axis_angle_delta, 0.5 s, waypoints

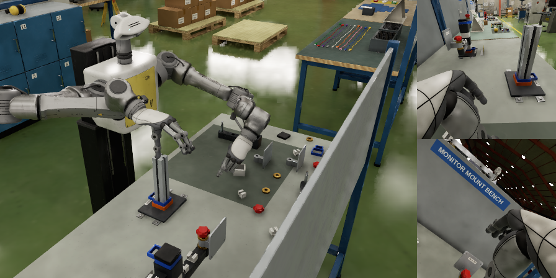R 586 -409 345, 45 -6 -89, 89 1 45, 104, tips 9 -10 133, 25 112 135, 6 113 135, -11 113 131. L 580 -98 103, -48 -14 -87, -30 95 1, 40, tips 12 -12 134, 16 -89 135, 7 -47 80, -11 -43 71. Base. Camera 1163 -1197 940, -44 75 -50, 86 51 1

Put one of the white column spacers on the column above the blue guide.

right position: 0.0 0.0 0.0; rotation: -0.91 0.09 -0.40 0.1; thumb: 0.0 0.0 0.0; index: 0.0 0.0 0.0; middle: 0.0 0.0 0.0; ring: 0.0 0.0 0.0
left position: 2.1 14.3 -4.3; rotation: 0.02 0.02 1.00 11.1; thumb: 0.0 0.0 0.0; index: 0.1 -0.1 0.0; middle: 0.0 0.0 0.0; ring: 0.0 -0.1 0.0
